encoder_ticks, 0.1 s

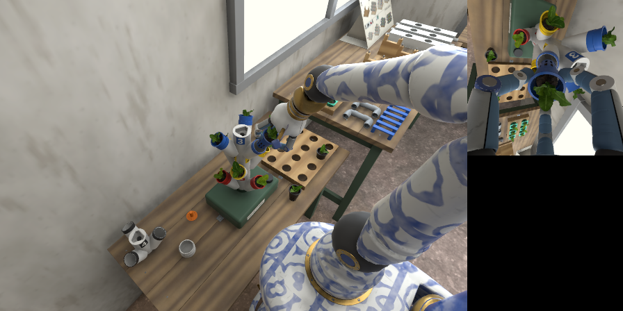R joints 6 -13 -25 136 13 34 -25, 379 -147 434, 43 -1 -90, 87 -26 42, 39, tips 0 -26 147, 24 15 146, -24 15 146. Torso joints 575. Base. Camera 104 306 980, 44 -47 -77, -75 -66 -3
2115,1900,1762,3593,2194,2439,1760,39,0,-26,147,24,15,146,-24,15,146,575,0,0,2048

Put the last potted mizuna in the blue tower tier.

2092,1951,1744,3603,2241,2386,1718,24,0,-20,144,12,11,142,-12,10,142,575,0,0,2048
